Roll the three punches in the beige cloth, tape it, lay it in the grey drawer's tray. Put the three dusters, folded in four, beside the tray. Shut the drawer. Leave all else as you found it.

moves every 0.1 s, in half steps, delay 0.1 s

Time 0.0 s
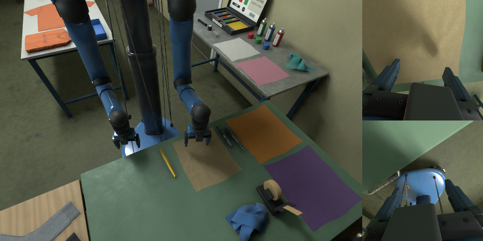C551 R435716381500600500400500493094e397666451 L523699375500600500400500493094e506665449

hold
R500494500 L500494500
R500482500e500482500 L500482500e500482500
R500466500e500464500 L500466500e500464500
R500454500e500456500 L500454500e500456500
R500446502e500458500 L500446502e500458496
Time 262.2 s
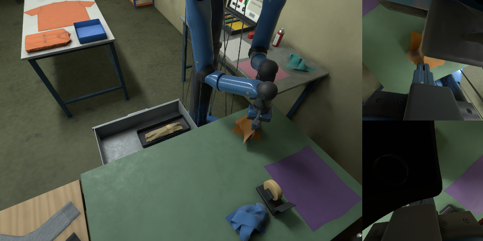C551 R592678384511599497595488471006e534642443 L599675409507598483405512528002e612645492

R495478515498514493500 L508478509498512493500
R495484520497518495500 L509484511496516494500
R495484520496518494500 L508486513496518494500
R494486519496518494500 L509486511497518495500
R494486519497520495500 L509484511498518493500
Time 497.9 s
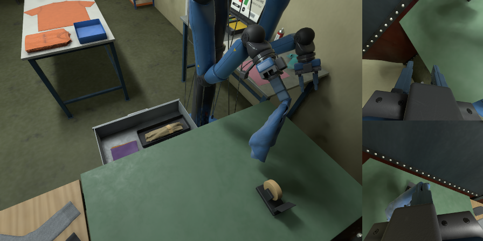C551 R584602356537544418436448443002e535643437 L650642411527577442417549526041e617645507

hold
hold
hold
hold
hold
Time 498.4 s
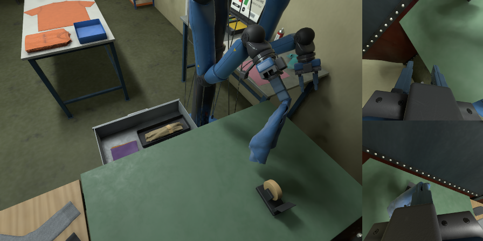C551 R584602356537544418436448443002e535643437 L650642411527577442417549526041e617645507

hold
hold
hold
hold
hold
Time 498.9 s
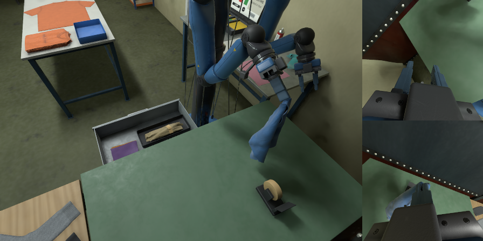C551 R584602356537544418436448443002e535643437 L650642411527577442417549526041e617645507

hold
hold
hold
hold
hold
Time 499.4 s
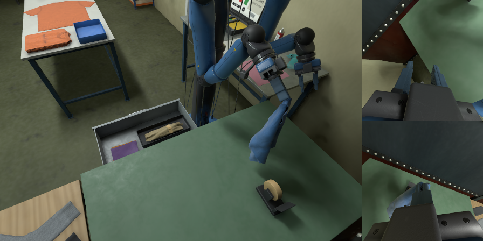C551 R584602356537544418436448443002e535643437 L650642411527577442417549526041e617645507

hold
hold
hold
hold
hold
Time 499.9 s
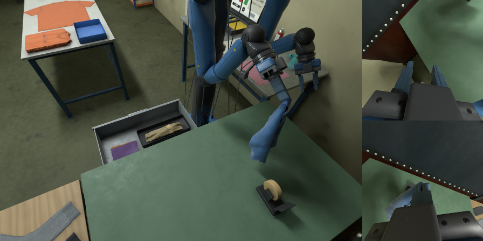C551 R584602356537544418436448443002e535643437 L650642411527577442417549526041e617645507

hold
hold
hold
hold
hold
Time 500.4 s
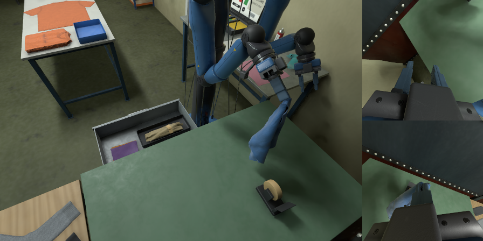C551 R584602356537544418436448443002e535643437 L650642411527577442417549526041e617645507

hold
hold
hold
hold
hold
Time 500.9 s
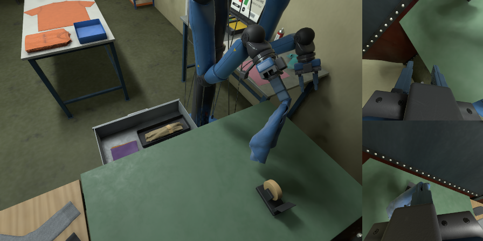C551 R584602356537544418436448443002e535643437 L650642411527577442417549526041e617645507

hold
hold
hold
hold
hold
hold
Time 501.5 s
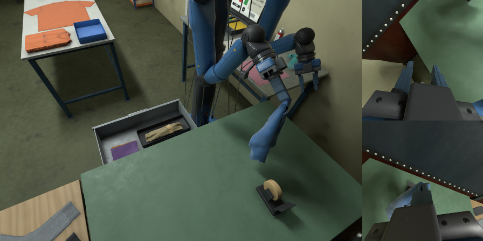C551 R584602356537544418436448443002e535643437 L650642411527577442417549526041e617645507

hold
hold
hold
hold
R500508500 L497506495501504504500
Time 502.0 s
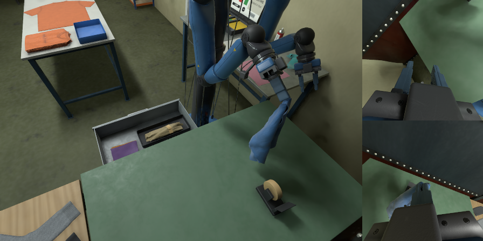C551 R584602356537544418436448443002e535643437 L650642411527577442417549526041e617645507

R500516500 L493514489502506507500
R500526500 L489524484503510511500
R500534500 L485528480503514516500
R500538500 L484532478503514518500
R502538501 L484532478503514518500
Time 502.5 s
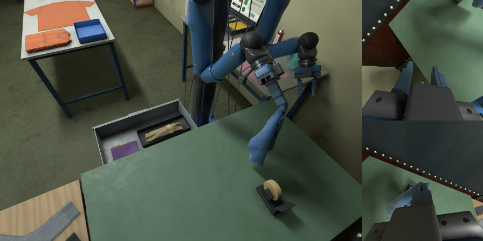C551 R584608356537544418436448443002e531645441 L647648407514580442415540535041e617646504

R501536503 L484530478503516516500
R501536503 L485530480503516516500
R499538502 L485532480503514518500
R499536504 L484530478503514518500
R498536508 L484530478503514516500
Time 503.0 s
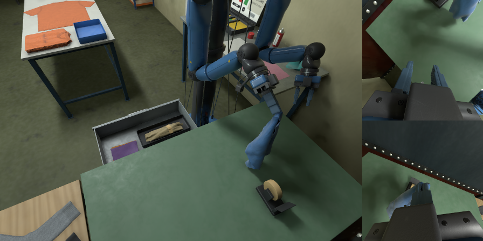C551 R584619356537544418436448443002e525646449 L643657401492582444416525548041e619646500

R499534510 L485528480503514516500
R499528510 L488522486502512513500
R499520508 L490516491501510509500
R499510504 L496508494
L498502499501500503500
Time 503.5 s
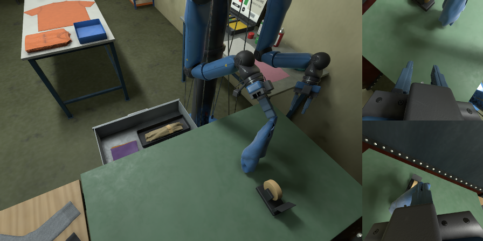C551 R584627358537544418436448443002e519646456 L639663397477582447419514557041e621646494

L500500500
L500500500500500500500
hold
hold
hold
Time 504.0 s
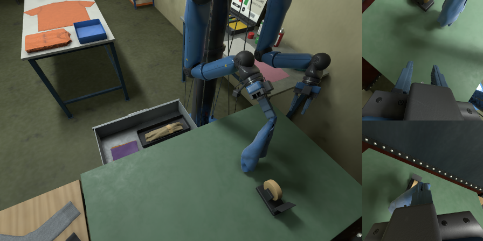C551 R584627358537544418436448443002e519646456 L639663397476582448419513557041e621646494

R500498500 L499500502
hold
hold
hold
R503500499
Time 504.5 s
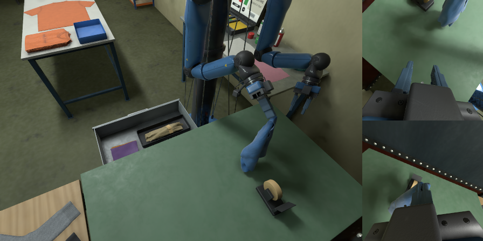C551 R584626358537544418436448443002e519646456 L639663397476582448419513557041e621646494

R509500497500498500500 B498500497
R517498493 B495500494
R524498491500496500500 B492500490
R531498489500494500500 B489500488
R538498487500494500500 B487500485
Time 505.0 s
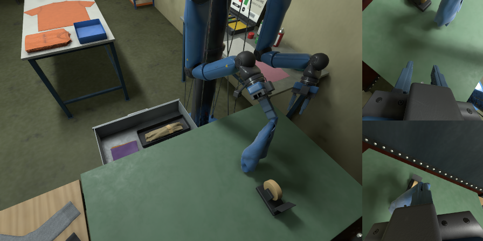C551 R585627357537544419436448443002e520646456 L636663397475582448420513559041e621646495

R542498485500494500500 B486500484
R546498484500492500500 B486500482
R546500482500492500500 B486499482
R544500480500492500500 B487499483
R541500483500494500500 B488500485
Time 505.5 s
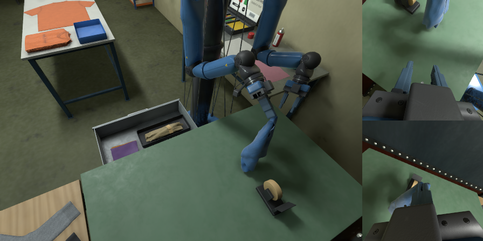C551 R584626358537545419436448443002e521645457 L627663400472582450424513564041e617646498

R536500488500494500500 B489500486
R529498490 B491500489
R520500492500498500500 B494500492
R511500496 B497500496
R505502497500498500500
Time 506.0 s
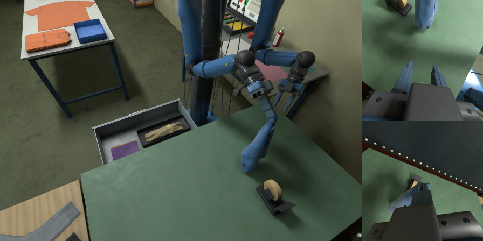C551 R584626358537544418436448443002e522644459 L620663402470582451427513567041e615646500

hold
R498500498
hold
hold
hold
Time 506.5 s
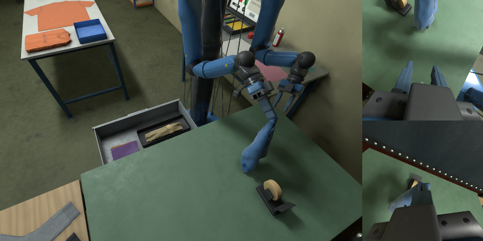C551 R584626358538544419437448442002e522644459 L620663402470582451427513567041e615646500

hold
hold
hold
hold
hold
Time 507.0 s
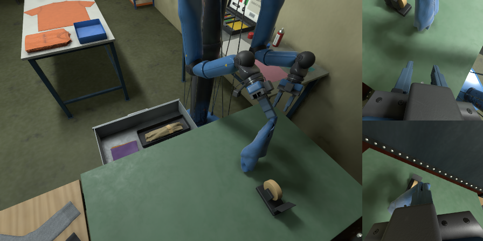C551 R584626358538544419437448442002e522644459 L620663402470582451427513567041e615646501

hold
hold
hold
hold
hold
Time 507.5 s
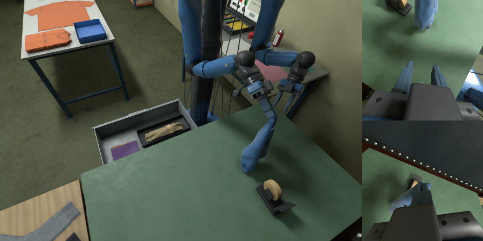C551 R584626358538544419437448443002e522644459 L620663402470582451427513567041e615646501

hold
hold
hold
hold
hold
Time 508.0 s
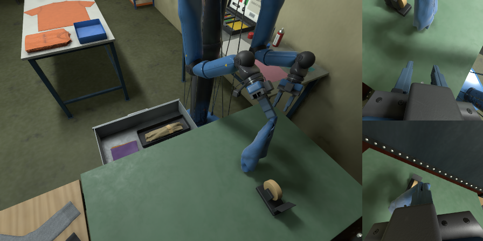C551 R584626358538544419437448443002e522644459 L620663402470582451427513567041e615646501

hold
hold
hold
hold
hold
R497504506 L498504500500502502500
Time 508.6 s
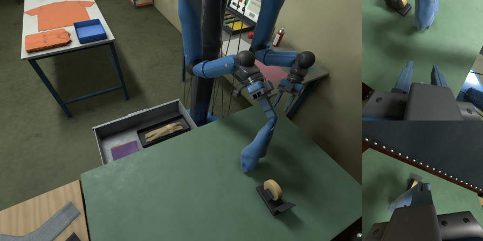C551 R584626358538544419437448443002e522644459 L620663402470582451427513567041e615646501

R496508511 L494508497497504506500
R492510519 L491514496494508509500
R492510523 L487518495494510511500
R489510526 L487518495494510511500
R488508528 L487518493494508511497
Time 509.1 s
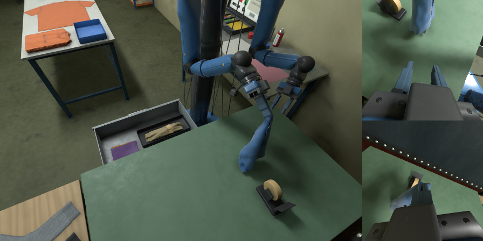C551 R583629362538544419437448443002e519645462 L618667401461578451431511571041e615646501

R488508528 L487518493494510511500
R488506528 L487518493494510511500
R488506528 L489518494494510511500
R488506528 L489518494493510513500
R490506529 L487518495491510513500
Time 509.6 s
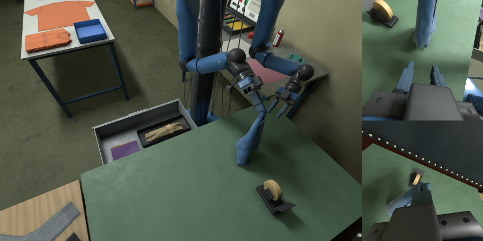C551 R579631370538544419437448443002e513646469 L615672399448570450437508577038e615646501

R488504528 L487518495492510511500
R488504528 L489518496494510511500
R488504528 L489518496494508511500
R488506528 L489518496494508511500
R488506528 L489518494494510511497
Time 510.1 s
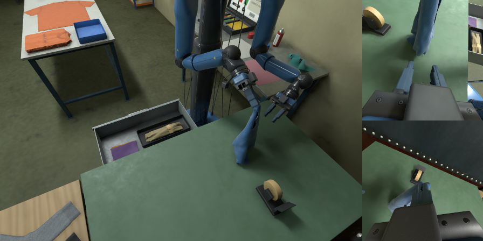C551 R576632378537544419437448443002e508646476 L611677398436560451443506582038e616646499

R487506528 L489518494494510511500
R487506528 L487516495494510511500
R490504522 L491512496494508509500
R493504515 L494510497497504506500
R497502507 L496506499499502504500
